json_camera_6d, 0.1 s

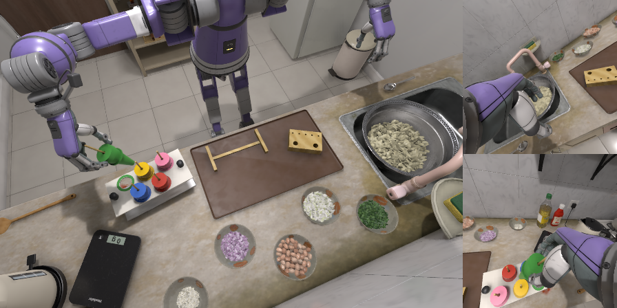R -330 -3 612, 36 31 88, -12 95 -29, 42, tips 17 17 124, 24 74 125, 6 74 125, -10 43 56. L 465 -354 818, 2 44 90, -41 -82 40, 61, tips 15 -9 124, 24 -85 125, 6 -85 125, -10 -40 66. Base. Camera 855, -2 -44 -90
{"right": {"position": [-0.330, -0.003, 0.612], "rotation": [0.923, 0.001, -0.384, -0.121, 0.950, -0.289], "gripper": 0.042, "thumb": [0.017, 0.017, 0.124], "index": [0.024, 0.074, 0.125], "middle": [0.006, 0.074, 0.125], "ring": [-0.010, 0.043, 0.056]}, "left": {"position": [0.465, -0.354, 0.818], "rotation": [-0.914, 0.371, -0.164, -0.405, -0.820, 0.404], "gripper": 0.061, "thumb": [0.015, -0.009, 0.124], "index": [0.024, -0.085, 0.125], "middle": [0.006, -0.085, 0.125], "ring": [-0.010, -0.040, 0.066]}, "base": [0.000, 0.000, 0.000]}

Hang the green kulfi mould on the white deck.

{"right": {"position": [-0.346, 0.023, 0.655], "rotation": [0.978, 0.000, -0.210, -0.080, 0.924, -0.373], "gripper": 0.027, "thumb": [0.019, 0.049, 0.115], "index": [0.022, 0.058, 0.121], "middle": [0.006, 0.059, 0.120], "ring": [-0.010, 0.043, 0.056]}, "left": {"position": [0.465, -0.354, 0.818], "rotation": [-0.914, 0.371, -0.165, -0.406, -0.820, 0.404], "gripper": 0.060, "thumb": [0.015, -0.009, 0.124], "index": [0.024, -0.085, 0.125], "middle": [0.006, -0.085, 0.125], "ring": [-0.010, -0.040, 0.066]}, "base": [0.000, 0.000, 0.000]}
